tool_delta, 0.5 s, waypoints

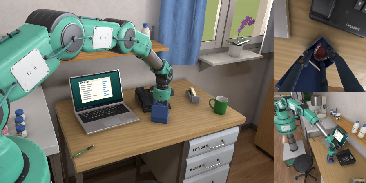R 158 780 1247, 0 100 0, 21 0 98, 54. Camera 799, 1 44 90, 100 -3 0

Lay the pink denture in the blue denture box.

R501500497500500500507
